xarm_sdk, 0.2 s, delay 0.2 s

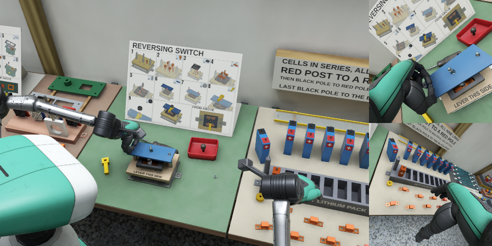R 535 -308 1069, 0 0 -100, 100 0 0, 96, tips 15 -12 123, 21 106 124, 4 106 125, -13 107 122, -28 104 102. L 476 234 948, -2 -1 -100, -91 -41 2, 0, tips 17 -35 106, 19 -56 108, 6 -44 63, -10 -41 57, -21 -41 52. Base. Camera -41 -550 1926, 50 52 -69, 68 -73 -5
right.set_servo_cartesian([534.6, -308.1, 1068.7, -179.9, 0.0, 90.0])
right.set_gripper_position(850)
right.move_thumb(14.9, -12.0, 123.1)
right.move_index(21.1, 105.6, 124.2)
right.move_middle(3.9, 106.3, 125.3)
right.move_ring(-12.5, 106.7, 121.6)
right.move_little(-28.2, 104.4, 102.2)
left.set_servo_cartesian([475.7, 234.2, 947.8, 178.8, -0.2, -65.6])
left.set_gripper_position(0)
left.move_thumb(17.5, -34.9, 106.3)
left.move_index(19.0, -55.6, 107.9)
left.move_middle(6.3, -43.5, 63.4)
left.move_ring(-10.2, -41.0, 57.0)
left.move_little(-21.2, -40.7, 51.7)
base.move(0.0, 0.0, 0.0)

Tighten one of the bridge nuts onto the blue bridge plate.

right.set_servo_cartesian([534.8, -308.5, 1068.7, -180.0, 0.0, 90.0])
left.set_servo_cartesian([477.0, 233.1, 947.4, 179.6, -0.8, -113.3])
left.move_thumb(18.1, -41.4, 103.1)
left.move_index(20.0, -49.5, 104.6)
left.move_middle(6.3, -45.5, 62.7)
left.move_ring(-10.0, -43.7, 55.4)
left.move_little(-20.7, -40.8, 51.5)
